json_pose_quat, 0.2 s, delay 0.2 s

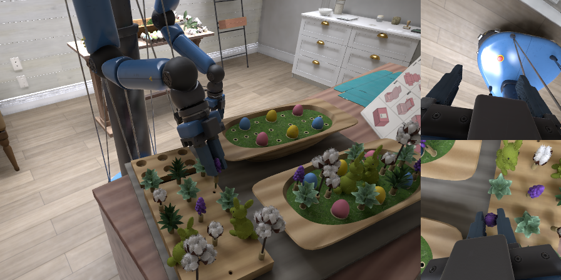R 548 -278 916, 50 -7 -86, -13 -99 0, 23. L 198 220 682, 0 0 -100, 0 -100 0, 94. Base. Camera 826 -700 1339, -47 68 -57, 81 59 2
{"right": {"position": [0.548, -0.278, 0.916], "rotation": [0.018, 0.963, -0.065, 0.261], "gripper": 0.023}, "left": {"position": [0.198, 0.220, 0.682], "rotation": [0.000, 1.000, 0.000, -0.001], "gripper": 0.094}, "base": [0.000, 0.000, 0.000]}

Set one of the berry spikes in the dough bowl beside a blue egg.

{"right": {"position": [0.567, -0.218, 0.978], "rotation": [0.003, 0.965, -0.009, 0.262], "gripper": 0.020}}
